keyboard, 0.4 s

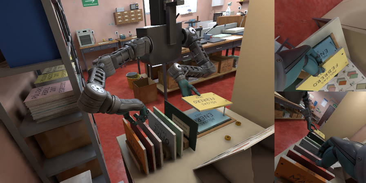R -41 376 484, 21 97 11, 88 -23 42, 15, tips 15 31 124, 24 61 125, 6 62 125, -10 40 66. L 290 448 740, 38 2 -92, -1 -100 -3, 3, tips 17 -34 124, 21 -54 126, 5 -52 125, -13 -49 122. Base. Camera 569, -6 45 89, 99 12 0

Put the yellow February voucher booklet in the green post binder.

R> f21 s1 L> a1 x3 thumb -1 0 0 middle 0 -1 0 ring 0 1 -1
